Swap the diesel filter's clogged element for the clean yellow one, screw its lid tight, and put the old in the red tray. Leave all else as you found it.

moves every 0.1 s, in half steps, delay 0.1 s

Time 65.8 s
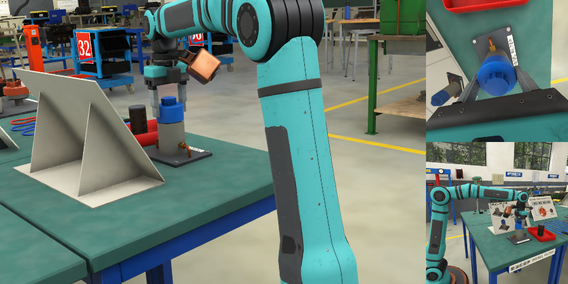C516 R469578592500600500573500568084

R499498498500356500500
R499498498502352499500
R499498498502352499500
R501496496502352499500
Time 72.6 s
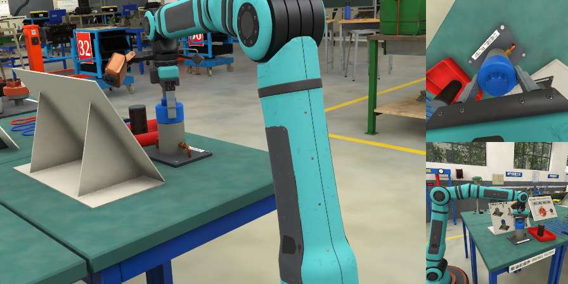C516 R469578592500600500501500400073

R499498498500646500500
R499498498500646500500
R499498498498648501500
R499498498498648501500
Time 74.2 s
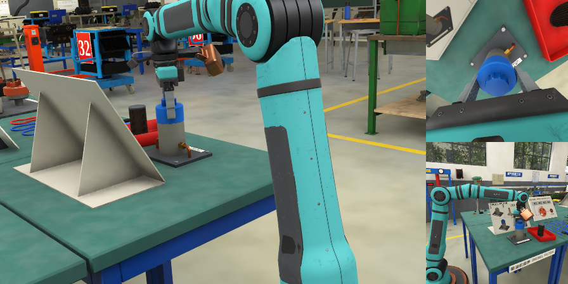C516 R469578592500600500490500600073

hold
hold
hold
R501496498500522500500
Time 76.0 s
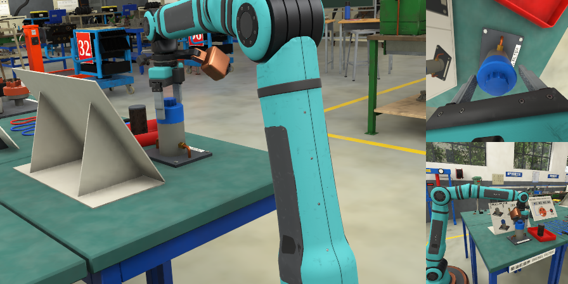C516 R470578592500600499541500591110

R499466498
R501438496
R503400489
R508374477
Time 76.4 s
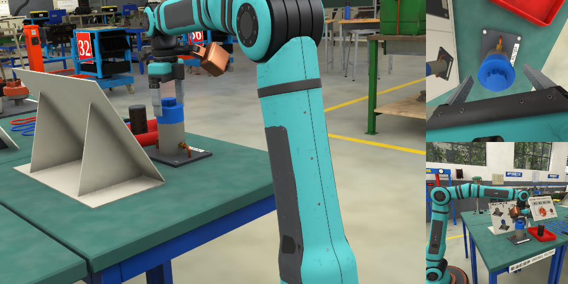C516 R469573592500600499543501590110

R520366453
R531376431
R533400425
R530426434
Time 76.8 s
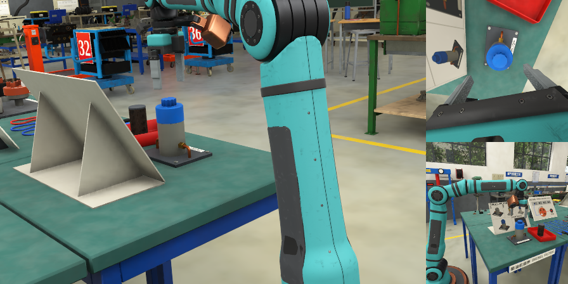C516 R473553586500600500543500590110

R519456455500500500500
hold
R503490489
hold
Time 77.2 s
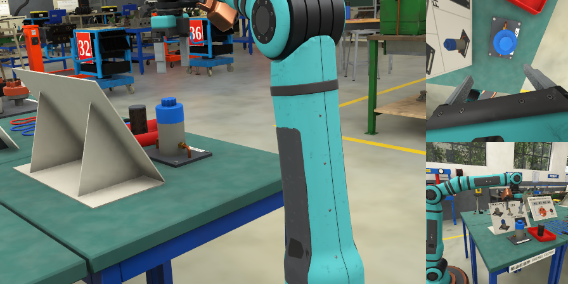C516 R476546579500600500543500590110

hold
hold
hold
hold
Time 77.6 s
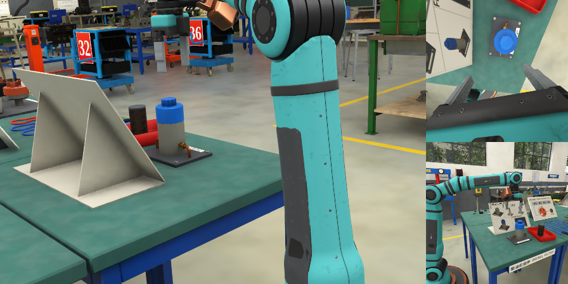C516 R476546579500600500543500590110

hold
hold
hold
hold
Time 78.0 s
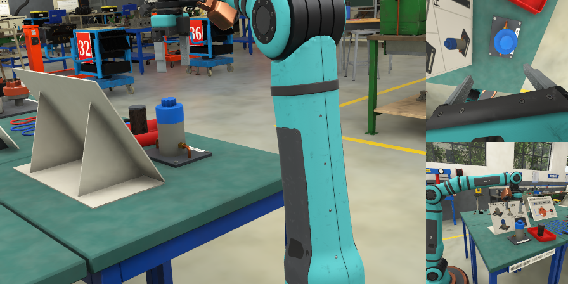C516 R476546579500600500543500590110

done
